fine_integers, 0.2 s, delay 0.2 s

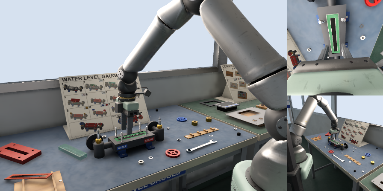R 484 -280 934, 4 3 -100, -60 80 0, 43. Camera 321 472 1262, 12 -96 -24, -99 -12 0
48379,-28036,93442,-9819,29353,204,4281

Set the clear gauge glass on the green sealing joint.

54517,-26076,99124,-4923,30680,139,4883
